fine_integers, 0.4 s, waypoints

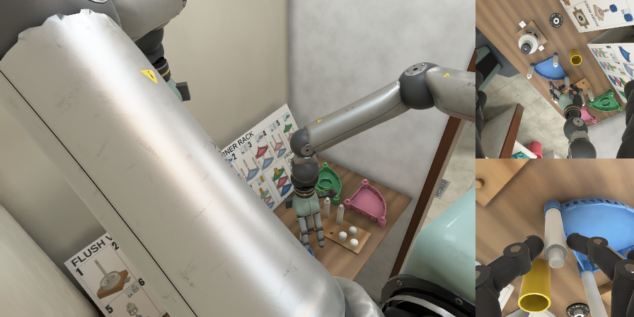R 531 -122 102, -3 2 -100, -94 35 4, 20, tips 0 -19 143, 23 78 145, 0 19 146, -23 78 145. L 599 173 535, -1 0 -100, 88 -47 -1, 126, tips 0 76 145, 23 -74 147, 0 -74 147, -23 -74 147. Base. Camera 80 309 916, 68 -36 -64, -55 -83 -12
53120,-12193,10206,17786,-25718,-556,2038,0,-1948,14312,2303,7782,14508,0,1860,14571,-2303,7782,14509,59932,17344,53547,-26884,-16160,121,12610,0,7574,14486,2303,-7408,14653,0,-7409,14653,-2303,-7409,14653,0,0,0

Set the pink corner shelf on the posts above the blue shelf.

53127,-12187,11018,17789,-25724,-555,4019,0,-3136,14519,2303,9576,13547,0,2980,14671,-2303,9576,13547,59916,17285,53559,-26968,-16062,232,12610,0,7575,14485,2303,-7410,14652,0,-7410,14652,-2303,-7410,14652,9,38,2
